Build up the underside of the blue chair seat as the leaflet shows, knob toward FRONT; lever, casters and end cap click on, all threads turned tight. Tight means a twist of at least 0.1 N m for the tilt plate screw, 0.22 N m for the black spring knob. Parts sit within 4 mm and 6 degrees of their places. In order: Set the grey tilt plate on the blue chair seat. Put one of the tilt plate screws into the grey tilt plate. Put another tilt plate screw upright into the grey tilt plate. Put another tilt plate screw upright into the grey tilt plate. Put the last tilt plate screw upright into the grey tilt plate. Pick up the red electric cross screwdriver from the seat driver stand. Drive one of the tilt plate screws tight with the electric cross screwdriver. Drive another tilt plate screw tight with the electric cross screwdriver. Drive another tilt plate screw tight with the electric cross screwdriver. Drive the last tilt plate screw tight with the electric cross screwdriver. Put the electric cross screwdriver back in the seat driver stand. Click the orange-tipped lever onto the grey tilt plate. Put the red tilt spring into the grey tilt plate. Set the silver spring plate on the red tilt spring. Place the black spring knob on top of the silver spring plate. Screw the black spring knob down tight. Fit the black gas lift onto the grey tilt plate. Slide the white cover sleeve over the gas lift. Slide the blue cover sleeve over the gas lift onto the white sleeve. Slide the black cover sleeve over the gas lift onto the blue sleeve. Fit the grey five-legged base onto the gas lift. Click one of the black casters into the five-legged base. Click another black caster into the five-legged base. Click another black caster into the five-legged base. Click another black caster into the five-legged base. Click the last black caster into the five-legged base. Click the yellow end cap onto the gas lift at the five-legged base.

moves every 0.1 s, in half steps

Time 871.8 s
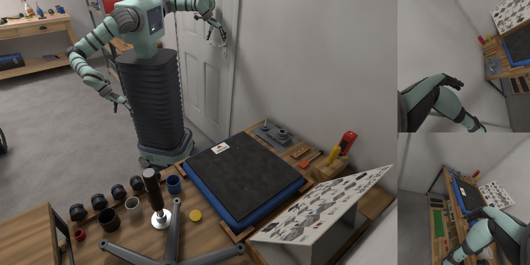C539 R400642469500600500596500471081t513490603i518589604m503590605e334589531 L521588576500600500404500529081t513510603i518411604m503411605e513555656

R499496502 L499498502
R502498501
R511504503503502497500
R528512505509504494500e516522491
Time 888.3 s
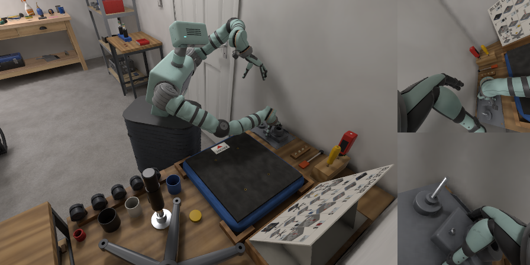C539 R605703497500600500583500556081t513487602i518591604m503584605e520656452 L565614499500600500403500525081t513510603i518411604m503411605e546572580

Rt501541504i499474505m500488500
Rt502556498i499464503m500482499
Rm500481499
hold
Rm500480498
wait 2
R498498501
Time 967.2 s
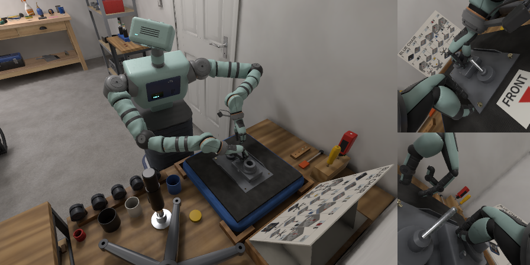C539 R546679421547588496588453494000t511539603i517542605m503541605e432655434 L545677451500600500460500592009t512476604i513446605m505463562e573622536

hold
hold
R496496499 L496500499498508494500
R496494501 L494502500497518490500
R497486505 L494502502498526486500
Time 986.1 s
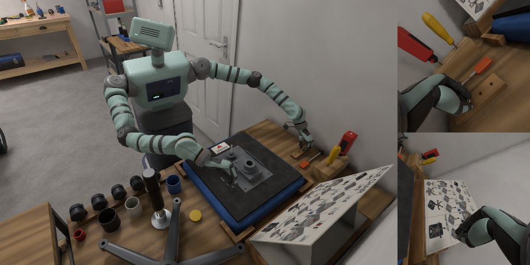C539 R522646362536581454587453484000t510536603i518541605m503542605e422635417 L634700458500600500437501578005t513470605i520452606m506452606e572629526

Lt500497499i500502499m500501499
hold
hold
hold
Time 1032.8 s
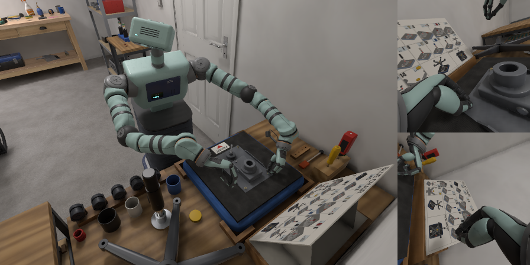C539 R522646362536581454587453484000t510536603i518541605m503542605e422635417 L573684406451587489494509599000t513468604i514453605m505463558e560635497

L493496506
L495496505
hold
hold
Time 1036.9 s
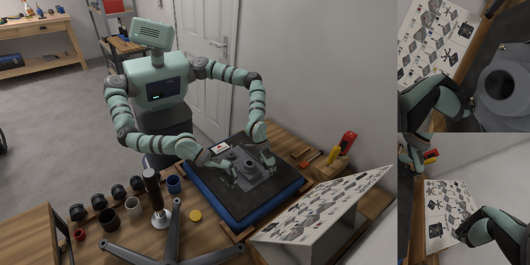C539 R522646362536581454587453484000t510536603i518541605m503542605e422635417 L571682405519598508459500591010t513476604i513445606m505463562e562615494

hold
hold
hold
L506500500501500498500
L516506500
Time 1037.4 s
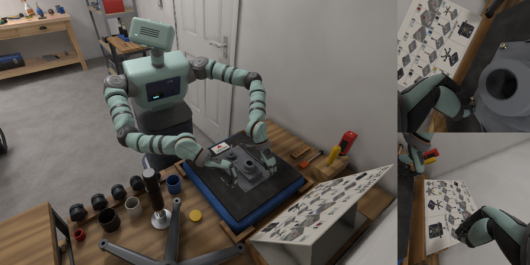C539 R522646362536581454587453484000t510536603i518541605m503542605e422635417 L572682405520598509459500591010t513476604i513445606m505463562e561616494

L511508501501502498500
L501506502
L498504501
L496502501
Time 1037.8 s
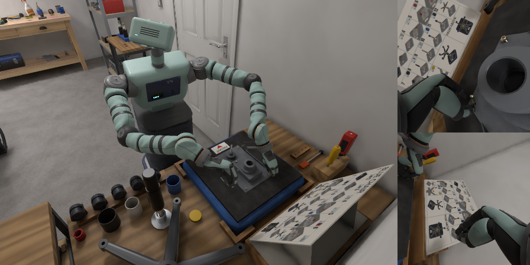C539 R522646362536581454587453484000t510536603i518541605m503542605e422635417 L574685405521597509460500592010t513476604i513445606m505463562e561617493

L495498503499502498500
L493496504501506496500
L490496503503510495500
L490496501503510495500e494498491
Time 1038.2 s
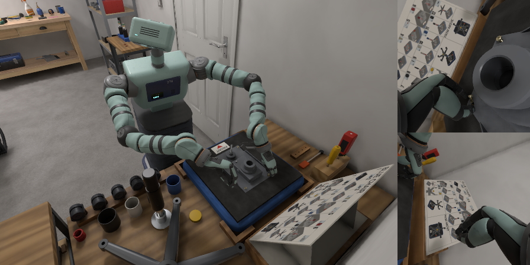C539 R522646362536581454587453484000t510536603i518541605m503542605e422635417 L573685405523597509464500593010t513476604i513445606m505463562e561617494

L490496501501508496500e494496491
L488496503500508494500
L488498503500510494500
L490498503503510495500
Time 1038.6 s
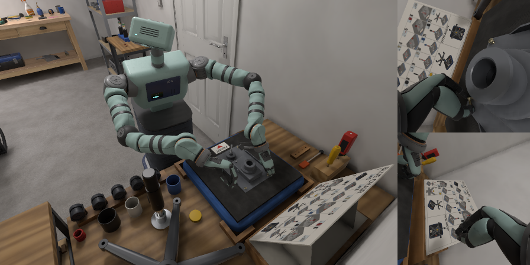C539 R522646362536581454587453484000t510536603i518541605m503542605e422635417 L571685405528596508471501596010t513476604i513445606m505463562e561616494

L491498505503508495500
L491496506501508496500
L491496506501510496500
L491496506501508496500
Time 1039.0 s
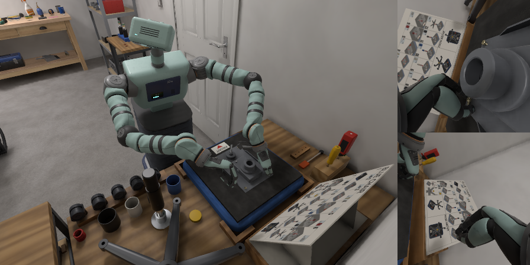C539 R522646362536581454587453484000t510536603i518541605m503542605e422635417 L570685406532594507478500597010t513476604i513445606m505463562e562616494

L493496506501504498500
L497496503
hold
hold
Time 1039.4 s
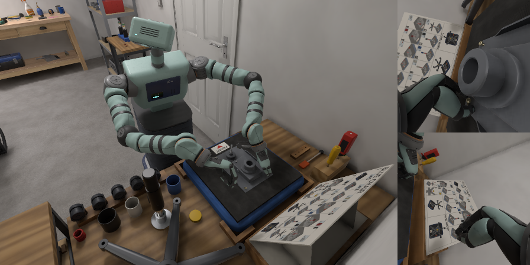C539 R522646362536581454587453484000t510536603i518541605m503542605e422635417 L569685406533594507480500598010t513476604i513445606m505463562e562616495

L499496498498494501500
L501496496498486501500
L503498495498486501500
L503500495498490501500
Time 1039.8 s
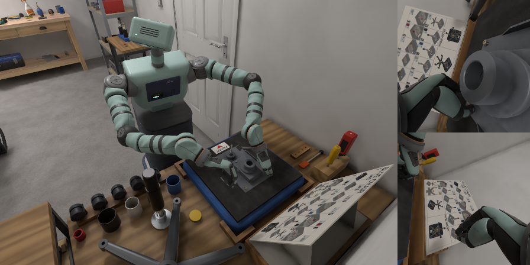C539 R522646362536581454587453484000t510536603i518541605m503542605e422635417 L570685405532594509472500596010t513476604i513445606m505463562e561616493

L499498498500494500500
hold
hold
hold
Lt500496501i500505500
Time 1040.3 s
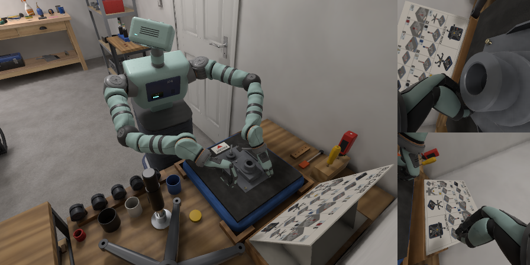C539 R522646362536581454587453484000t510536603i518541605m503542605e422635417 L570685405532594510470500595010t513476604i513445606m505463562e560617492

hold
Lt500495500i500506500
Lt500494500i501506500
Lt500494500i501506500
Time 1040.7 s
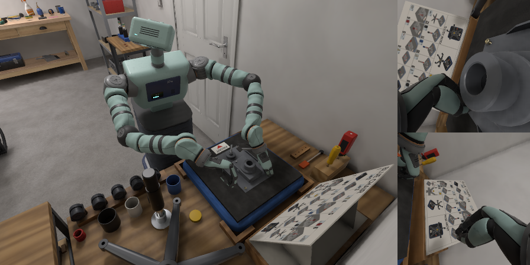C539 R522646362536581454587453484000t510536603i518541605m503542605e422635417 L570685405532594510470500595002t513471605i513451606m505463562e560617492

Lt500498499i501503499
L499498502t500497498i500504498m500500499
Lm500500498
Lm500500497
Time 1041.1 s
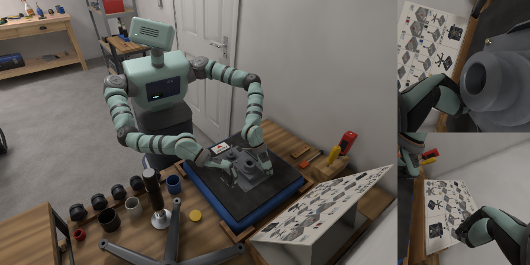C539 R522646362536581454587453484000t510536603i518541605m503542605e422635417 L570685405532594510470500595001t513471604i513452605m505463561e560617492

hold
hold
L499494502
hold
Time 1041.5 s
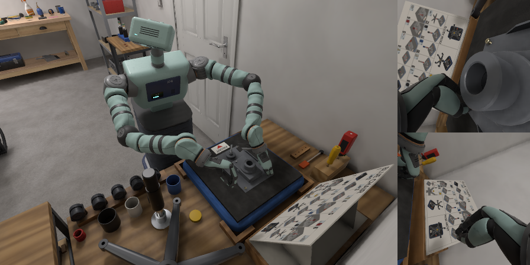C539 R522646362536581454587453484000t510536603i518541605m503542605e422635417 L570685405532594510470500595001t513471604i513452605m506463559e560617492

L499492502
L499488502499498502500
L501488502493496514500
L503488503488496524500
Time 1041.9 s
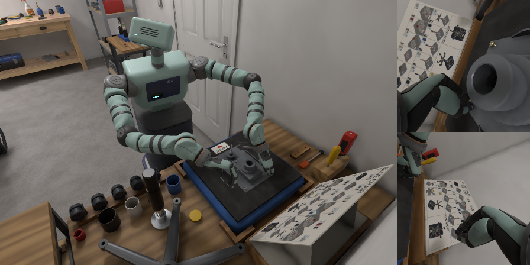C539 R522646361536581454587453484000t510536603i518541605m503542605e422635417 L570684405527596508468501595001t513471604i513452605m506463559e561616493

L503490505485496529500
L505492505486494531500
L505494505486494531500
L505492505486494531500
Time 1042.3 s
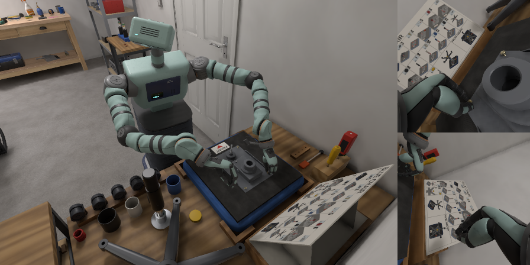C539 R522646362536581454587453484000t510536603i518541605m503542605e422635417 L571683405501600496463504593001t513471604i513452605m506463559e564617499

L504494507486494531500
L504494507483494529500
L505496505483494529500
L505496505486494531500
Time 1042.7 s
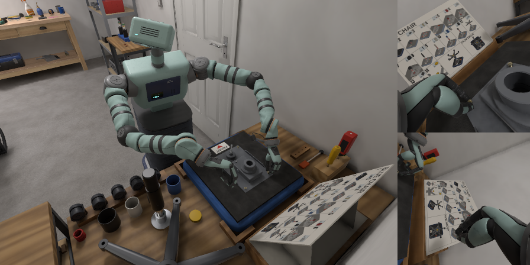C539 R522646362536581454587453484000t510536603i518541605m503542605e422635417 L572682405479596484458506590001t513471604i513452605m506463559e567620505

L503496505486494531500
L504496507485494529500t501497499
L504498507485494529500
L503498505486494531500
